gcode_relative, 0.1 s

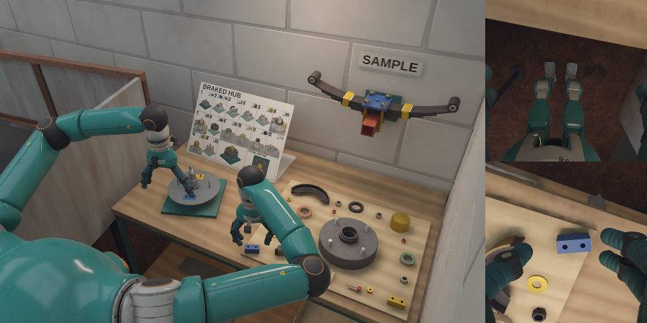R 457 -283 90, -1 -1 -100, -23 97 -1, 62, tips 0 -40 146, 12 39 146, -12 39 146. L 439 -29 239, 0 0 -100, 0 -100 0, 126, tips 0 75 145, 12 -74 147, -12 -74 147. Base. Camera -304 -588 1010, 73 31 -61, 37 -93 -4

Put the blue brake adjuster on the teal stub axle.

T1 G91 G1 X8.3 Y4.3 Z-3.9
